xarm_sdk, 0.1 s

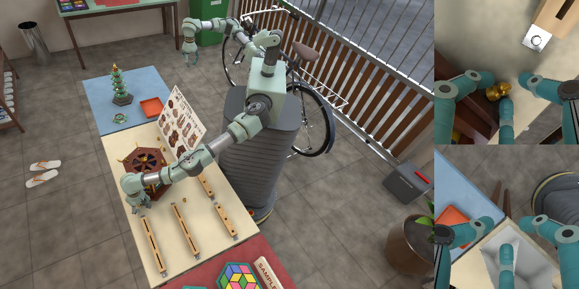R 485 -349 305, 0 0 -100, -80 60 0, 34, tips 0 -25 146, 21 12 147, -22 12 146. L 554 533 16, 3 -7 -100, -5 100 -7, 33, tips 0 24 146, 21 -12 146, -21 -12 146. Base. Camera 149 1103 1241, 5 -65 -76, -99 -15 7
right.set_servo_cartesian([484.6, -349.4, 304.6, -179.9, 0.0, -126.9])
right.set_gripper_position(203)
right.move_thumb(0.0, -25.3, 146.3)
right.move_index(21.2, 12.5, 146.7)
right.move_middle(-21.7, 12.3, 146.2)
left.set_servo_cartesian([554.0, 532.8, 16.2, -175.9, 1.5, -177.1])
left.set_gripper_position(195)
left.move_thumb(0.0, 24.0, 146.3)
left.move_index(21.3, -12.5, 146.5)
left.move_middle(-20.7, -12.2, 146.3)
base.move(0.0, 0.0, 0.0)

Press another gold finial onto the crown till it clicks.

right.set_servo_cartesian([484.4, -349.3, 304.7, -179.9, 0.1, -126.9])
right.set_gripper_position(204)
right.move_index(21.4, 12.7, 146.8)
right.move_middle(-21.2, 12.7, 146.1)
left.set_servo_cartesian([553.8, 532.6, 16.2, -175.8, 1.5, -177.1])
left.set_gripper_position(189)
left.move_thumb(0.0, 22.0, 146.7)
left.move_index(19.3, -11.1, 146.5)
left.move_middle(-18.8, -11.2, 146.3)
